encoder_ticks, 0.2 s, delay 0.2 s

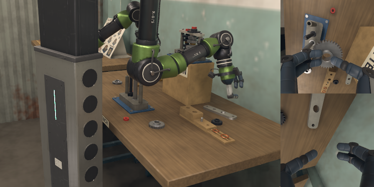R joints 20 -10 121 -21 -106 -31, 443 -395 126, 59 -21 -78, 80 28 53, 40, tips 0 -29 129, 12 28 130, -12 28 130. L joints -46 -12 138 -21 -91 -153, 330 15 203, 0 0 -100, 98 -21 0, 17, tips 0 16 127, 12 -18 132, -12 -19 132. Torso joints 739. Base. Camera -747 -923 529, 70 63 -32, 68 -73 3
2271,1931,3422,1809,843,1690,40,0,-29,129,12,28,130,-12,28,130,1523,1910,3617,1808,1015,309,17,0,16,127,12,-18,132,-12,-19,132,739,0,0,2048

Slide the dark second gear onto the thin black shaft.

2270,1929,3424,1809,842,1691,40,0,-29,129,12,28,130,-12,28,130,1524,1908,3620,1808,1015,308,2,0,6,121,12,-11,128,-12,-10,127,739,1,-15,2062
